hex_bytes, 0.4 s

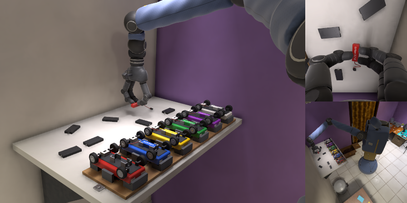R -61 375 1118, 0 100 1, -75 0 66, 11, tips 0 -19 158, 15 15 160, -15 15 160. Base. Camera 1231, 1 31 95, 100 -3 0

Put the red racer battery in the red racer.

A8660247B8028043F9FFF80081A7F78007D97F28007E47FA800800800
